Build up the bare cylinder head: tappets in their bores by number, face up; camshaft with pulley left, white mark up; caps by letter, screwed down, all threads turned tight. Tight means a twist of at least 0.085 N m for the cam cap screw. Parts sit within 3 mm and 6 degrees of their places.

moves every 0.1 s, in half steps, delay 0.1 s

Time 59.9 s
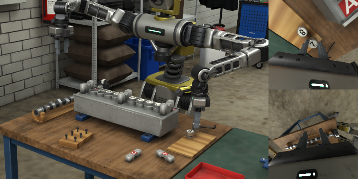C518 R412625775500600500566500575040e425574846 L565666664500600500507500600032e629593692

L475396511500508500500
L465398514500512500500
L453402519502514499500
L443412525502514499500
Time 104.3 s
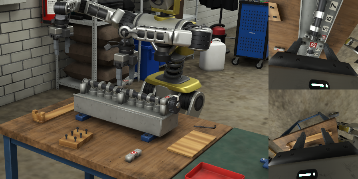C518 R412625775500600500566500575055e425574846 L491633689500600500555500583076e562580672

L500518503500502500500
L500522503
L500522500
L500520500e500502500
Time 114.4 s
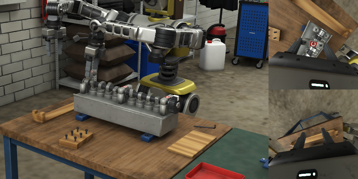C518 R404625767500600500566500575055e418574837 L453629710485598510536496593076e526580675

L485522529500522506500
L496518508
L500508500500502500500
L502500499
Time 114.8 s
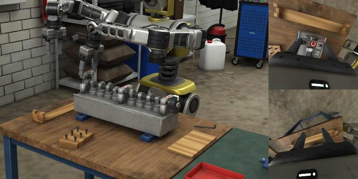C518 R404625766500600500566500575055e418574837 L449633718483598512556500583076e522583678

hold
hold
hold
L500508500500498500500
L499518498
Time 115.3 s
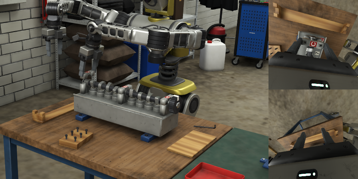C518 R404625767500600500566500575055e418574837 L449633718483598512556500583076e522583678

L499522498500498500500
L500520500
L501520502
L500516500
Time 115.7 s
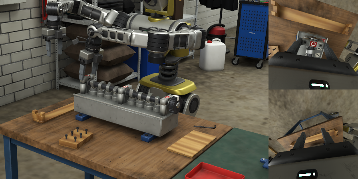C518 R404625767500600500566500575055e418574837 L449638718483598511555500584076e522585677

L500510500
hold
L500502500
hold
L500502500500500500510
L500502500500500500508
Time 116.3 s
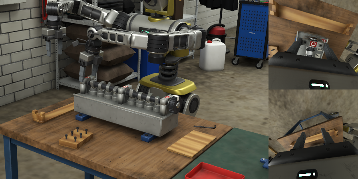C518 R404625767500600500566500575055e418574837 L449639718483598512555500584086e522586677

hold
hold
L500498500
L503484497
L505466493
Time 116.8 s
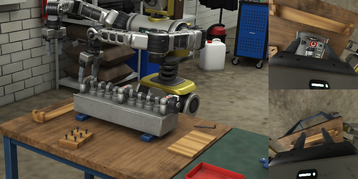C518 R404625767500600500566500575055e418574837 L449638718483598512555500584084e522586677

L507446481498494501500
L506436464498486501460
L503456429497474500460
L499486399496462501460e531486481
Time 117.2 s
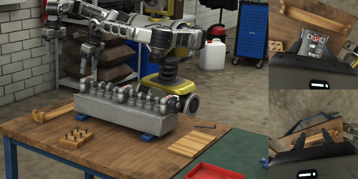C518 R404625767500600500566500575055e418574837 L450628712481598509548501587057e524581676

L497504385495458504475e533492480
L497506385495456504500
L497514388497456505500
L498520389495456507500
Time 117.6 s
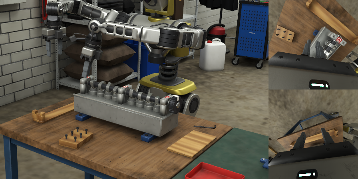C518 R404625767500600500566500575055e418574837 L449628688478597500518504598018e531580672

L497524388496458508500
L497524388496458508500
L497528390498458510500e510514494
L498530392496458511500e502514496
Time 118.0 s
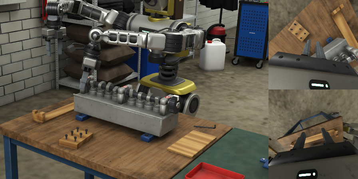C518 R404625767500600500566500575055e418574837 L448634660473596489482506598018e535584669

L499540396498456513500e500520497
L498556405498456513500
L496570414499458514500
L496580427497460515500
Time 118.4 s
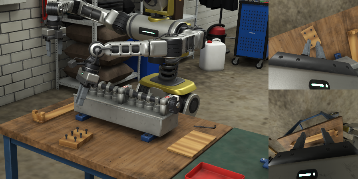C518 R404625767500600500566500575055e418574837 L448646639470593479451504587018e534591669

L498580442499464514500
L497572456499472511500
L497556474499484508500
L498540491
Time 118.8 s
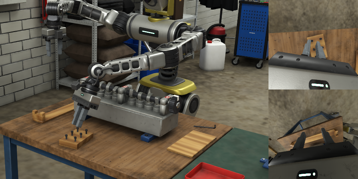C518 R404625766500600500566500575055e418574837 L448660630468590472435500576018e532598670

L500520500
hold
L500500500
hold
L498502501
L497510500
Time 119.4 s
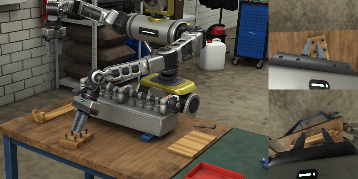C518 R404625767500600500566500575055e418574837 L447664629467590471434500575018e532601671

L499518498
L499522498
L497522500
L498522501
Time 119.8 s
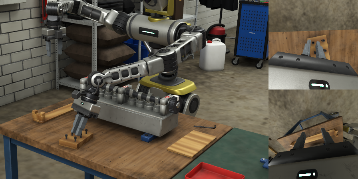C518 R404625766500600500566500575055e418574837 L447667629467590471434500575018e531603672

L498518501
hold
L500502500
hold
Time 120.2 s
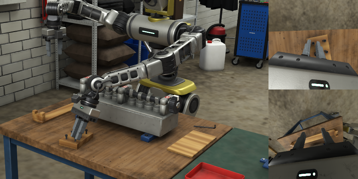C518 R404625766500600500566500575055e418574837 L447670629467590471434500575018e529605673

L502500499500498500482
hold
L500500500
hold
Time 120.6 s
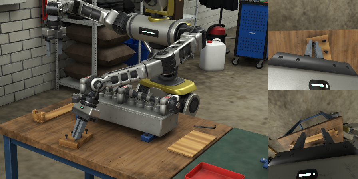C518 R404625767500600500566500575055e418574837 L447670629467590471433500575009e529605673

L500492500
L500478500
L501458502500502500500e507470489
L500438506
L501428520502504499500
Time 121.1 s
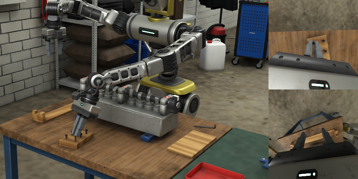C518 R404625766500600500566500575055e418574837 L447666629467590471434500575009e531602672

L502426540502508499500
L503430563502512499500
L503438578502516499500
L505444587500518497500
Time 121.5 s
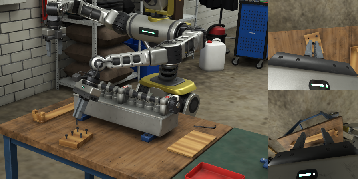C518 R404625766500600500566500575055e418574837 L447650637466590473438500579009e536593668

L505446590500520497500e520464493
L503450594502520499500e513464497
L505454595502518499500e510468499
L504458598502518499500
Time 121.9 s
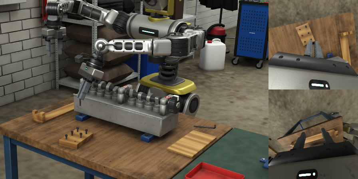C518 R404625767500600500566500575055e418574837 L448638657463591478450500586009e541586666

L504458598502518499500
L504458598500520500500
L506462600500520500500
L505468603501518502500e485476510
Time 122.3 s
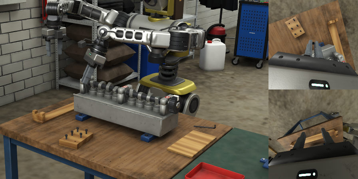C518 R404625767500600500566500575055e418574837 L450628680461591484464501593009e540579668

L505478603501518502500e478478514
L504486604500520500500e476480515
L505494605500520500500
L505498605501518502500
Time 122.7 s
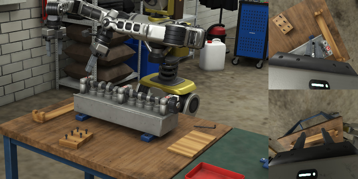C518 R404625767500600500566500575055e418574837 L451624700459590489476500597009e536576670

L504500601501518502500
L505506580500514500500
L503514550500508500500
L500516521
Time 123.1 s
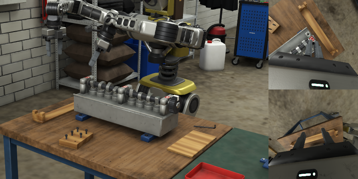C518 R404625767500600500566500575055e418574837 L453624722457590495488500599009e528575675

L500510506501502502500
hold
hold
hold
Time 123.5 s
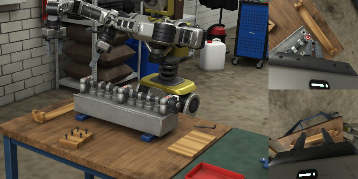C518 R404625766500600500566500575055e418574837 L453626724456590496490500599009e528576675

L502508499
L503516497
L500518497
L499514498
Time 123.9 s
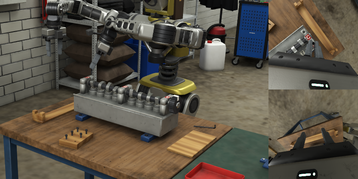C518 R404625767500600500566500575055e418574837 L453628723456590496490500599009e528577675

L500512500
L501512502
L500508500
hold
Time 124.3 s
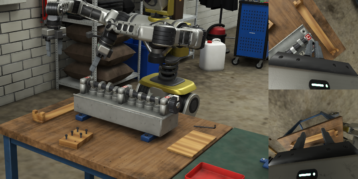C518 R404625767500600500566500575055e418574837 L453631723456590496490500599009e527578674

hold
hold
L500508500
L500518500
L500524500
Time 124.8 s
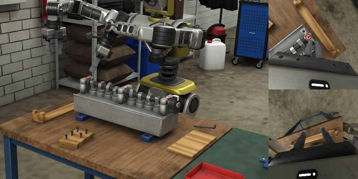C518 R404625767500600500566500575055e418574837 L453633723456590496490500599009e527579674

R500498500 L500522500e497502503
R503484497500496500500 L501512502e498498501
R508472494500488500500 L503504500499500498510
R523476478500462500500 L502504499500500497509
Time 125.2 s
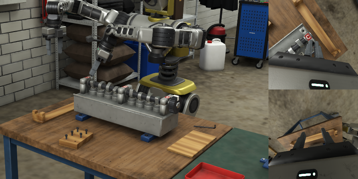C518 R405623766500600500565500576055e418574837 L453635723456590495490500599009e527580674

R543488464500436500464 L502502499
R554498455500422500500 L506486500
R554506455500420500500 L513472500500498500500
R552512453500420500500e495480454 L517460483504492499500
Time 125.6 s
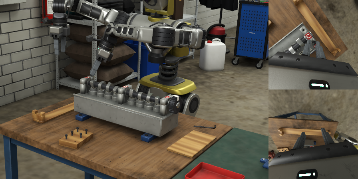C518 R415621757499600500515500599055e416570829 L454633723457590495489500599018e528578674

R552512453500420497500e496480451 L517456462509482495500
R554510452499420498500e496484449 L511472433515470490500
R555512454499418498500e496488449 L502490409518458487500
R554512455500418500500 L499502396518452485500
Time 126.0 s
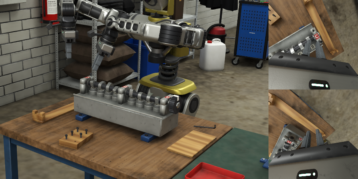C518 R425623748500600500463500593019e415566821 L456627713462593496473493596018e533576671

R552512453500420500500 L500502395518452485500
R552510453500420500500 L500506395518452485500
R552510453499420498500e504496439 L499508396516450484500
R554512455499418498500e507496440 L499514396513450484500
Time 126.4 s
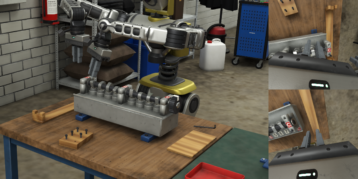C518 R437626738500600500416500555019e415565808 L456628690475597498439486578018e538579668

R554512455500418500500e508500438 L500518398510450484500
R552510453500420500500e511504436 L500524398510450484500
R549510456500424500500e512506440 L499526399508450485500
R540514466499440498500e510508453 L500528403506450485500
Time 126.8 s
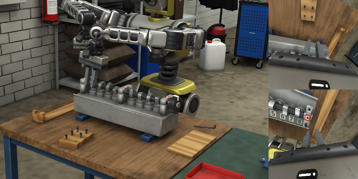C518 R448628728500600500400500498019e417565794 L456632668488599500413490549018e536581669

R526516478499460498500 L499530406503452485500
R512510490500480500500 L499544425502462487500
R503504497 L499558446499474490500
L498570470498486494500
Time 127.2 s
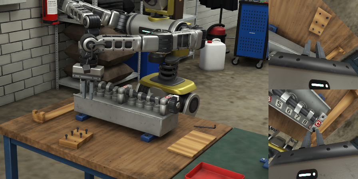C518 R453630724500600500404500472019e418567786 L456640650499600501402498519018e526585675

L498574488
L499578496
L499576498
L498560501
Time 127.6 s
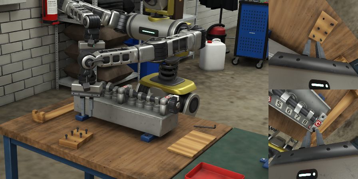C518 R453630724500600500404500472019e418567786 L456658647500600500401500515018e521596678

L498542501
L498522501
hold
hold
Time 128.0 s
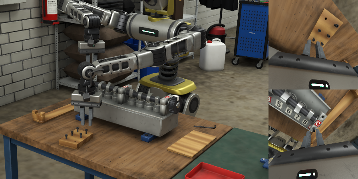C518 R453630724500600500404500472019e418567786 L456664648500600500401500515018e520600679

L502500499500498500500
hold
L499504498
L497512500
L497520500
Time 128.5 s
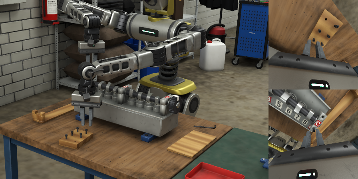C518 R453630724500600500404500473019e418567786 L456665647500600500401500514018e519600680

L499524498
L500522500
L500518500
L500514500
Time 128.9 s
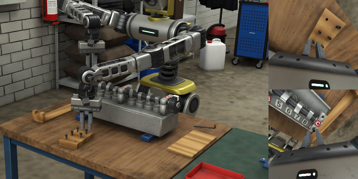C518 R453630724500600500404500473019e418567786 L456670647500600500401500514018e518603682

hold
L500502500500500500482
hold
hold
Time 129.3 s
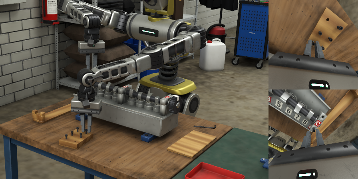C518 R453630724500600500404500473019e418567786 L456671647500600500401500514009e518603682

hold
L500492500
L500478500
L501458502e514470483
L504438502500498500500
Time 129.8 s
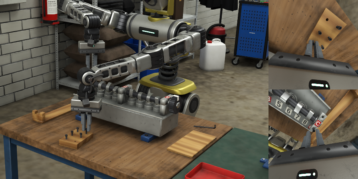C518 R453630724500600500404500472019e418567786 L455669647500600500401500514009e518602681

L515426503500492500500
L535424507500482500500
L556430513500472500500
L574436519503462500500e595454451
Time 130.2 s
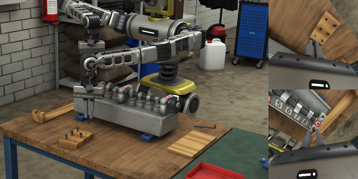C518 R453630724500600500404500473019e418567786 L459654648500600499400500508009e527593674

L586440522503456500500
L589442522502454499500
L589442522502454499500
L589442522502454499500
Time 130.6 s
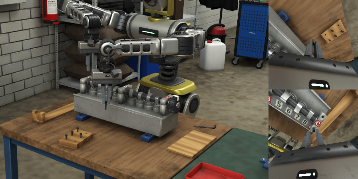C518 R453630724500600500404500473019e418567786 L476641652499600499403499477009e548584664

L589444522502454499500
L589444522502454499500
L592450522502452499500e590478505
L596458524502452499500
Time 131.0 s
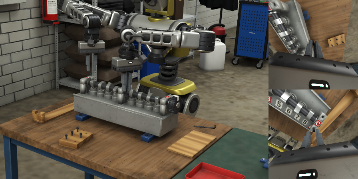C518 R453630724500600500404500473019e418567786 L498627657500600500418499442009e572578663

L599466524502452499500
L602476524500454500500
L604484525500454500500
L604488525502454499500
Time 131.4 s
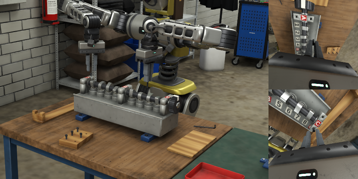C518 R453631724500600500404500472019e418567786 L519621662499600499443499418009e593579667

L592498522502458499500
L567516517502468499500
L542530509502480499500
L518534503
